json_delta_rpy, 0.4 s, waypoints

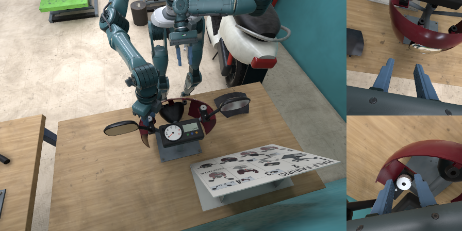R 641 -282 220, 11 -8 -99, -73 67 -13, 37. L 428 -82 258, 64 -3 -77, -5 -100 0, 36. Base. Camera 947 -269 786, -46 12 -88, 24 97 1

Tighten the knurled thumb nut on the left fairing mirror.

{"right": {"position": {"x": -2.2, "y": 0.6, "z": -0.3}, "rotation": {"roll": -3.0, "pitch": 5.8, "yaw": 49.4}}, "left": {"position": {"x": 0.0, "y": 0.0, "z": 0.1}}, "base": {"forward": 0.1, "left": -0.1, "turn_left": 0.0}}
